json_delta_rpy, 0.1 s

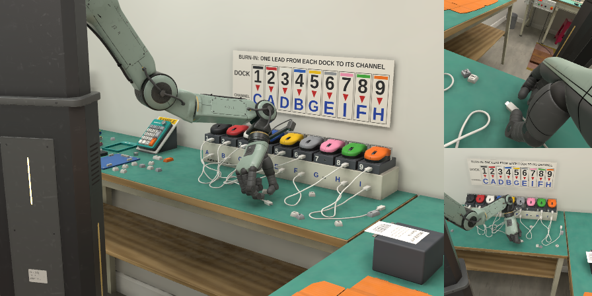R 250 -474 18, -13 -33 -93, -89 46 -4, 12, tips 23 35 128, 23 78 130, 8 53 89, -13 49 79. Base. Camera -1298 -672 552, 95 20 -24, 21 -98 0

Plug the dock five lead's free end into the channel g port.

{"arm": {"position": {"x": -0.7, "y": -1.0, "z": -6.7}, "rotation": {"roll": -0.1, "pitch": 0.1, "yaw": -0.9}, "index": {"index_x": 0.1, "index_y": -1.2, "index_z": -0.3}}}
